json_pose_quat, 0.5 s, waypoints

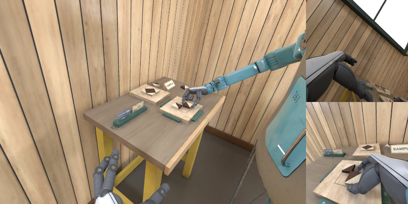R 420 -384 37, 19 76 -62, 97 -25 0, 29, tips 15 15 124, 15 72 126, 7 45 63. L 426 243 199, 6 -99 -12, -95 -2 -31, 96, tips 15 12 123, 21 -106 124, 4 -106 125. Base. Camera 344 433 476, 29 -82 -49, -93 -37 8
{"right": {"position": [0.420, -0.384, 0.037], "rotation": [0.269, -0.710, -0.552, -0.345], "gripper": 0.029, "thumb": [0.015, 0.015, 0.124], "index": [0.015, 0.072, 0.126], "middle": [0.007, 0.045, 0.063]}, "left": {"position": [0.426, 0.243, 0.199], "rotation": [0.371, 0.456, -0.592, 0.551], "gripper": 0.096, "thumb": [0.015, 0.012, 0.123], "index": [0.021, -0.106, 0.124], "middle": [0.004, -0.106, 0.125]}, "base": [0.000, 0.000, 0.000]}

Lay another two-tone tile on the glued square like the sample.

{"right": {"position": [0.421, -0.399, 0.057], "rotation": [0.211, -0.787, -0.446, -0.372], "gripper": 0.050, "thumb": [0.015, 0.003, 0.124], "index": [0.015, 0.090, 0.125], "middle": [0.007, 0.044, 0.071]}, "base": [0.000, -0.001, 0.000]}
